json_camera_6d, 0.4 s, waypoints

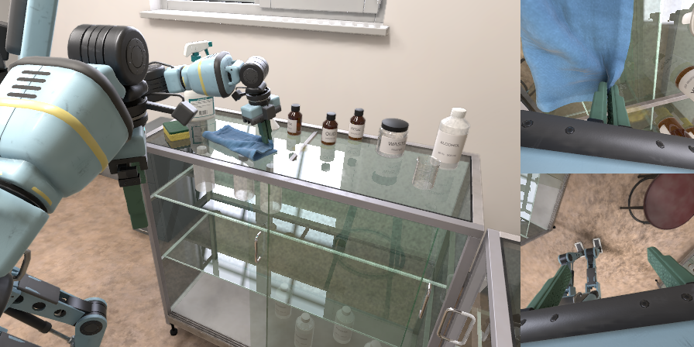R -184 34 548, 0 86 51, 28 49 -83, 110. L 20 -107 1100, 18 82 54, 76 -46 46, 4. Camera 1453, 0 -86 -50
{"right": {"position": [-0.184, 0.034, 0.548], "rotation": [0.959, -0.143, 0.246, 0.284, 0.486, -0.826], "gripper": 0.110}, "left": {"position": [0.020, -0.107, 1.100], "rotation": [-0.629, -0.329, 0.704, 0.757, -0.464, 0.460], "gripper": 0.004}}

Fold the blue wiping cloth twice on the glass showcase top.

{"right": {"position": [-0.184, 0.034, 0.548], "rotation": [0.959, -0.143, 0.246, 0.284, 0.486, -0.826], "gripper": 0.110}, "left": {"position": [0.017, -0.098, 1.093], "rotation": [-0.629, -0.328, 0.705, 0.758, -0.463, 0.460], "gripper": 0.030}}
